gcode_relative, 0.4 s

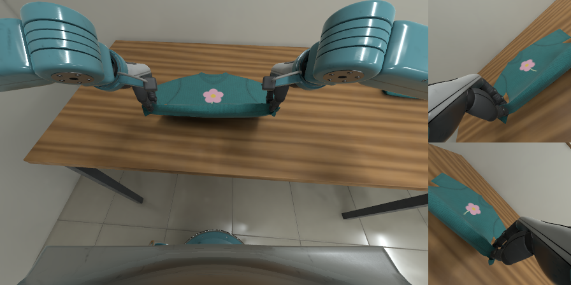R 477 -149 164, 0 0 -100, 100 0 0, 0, tips 15 37 125, 21 50 126, 3 46 124. L 476 164 163, 0 0 -100, -100 -1 0, 0, tips 14 -38 125, 21 -51 126, 5 -49 126. Base. Head 0 58. Camera 172 0 464, 53 0 -85, 0 -100 0

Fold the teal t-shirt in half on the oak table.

T1 G91 G1 X-4.4 Y0.0 Z17.8
T2 G91 G1 X-3.7 Y-0.3 Z17.9
